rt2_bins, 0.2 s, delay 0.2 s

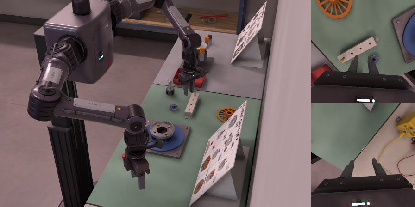R 422 -399 194, 0 0 -100, 71 -71 0, 56. L 425 335 110, 0 -1 -100, -54 -84 1, 28. Base. Camera 829 -1369 1289, -26 77 -58, 95 31 -2

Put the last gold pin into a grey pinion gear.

0 128 128 128 128 128 128 126 130 153 122 127 129 131 190 128 128 128
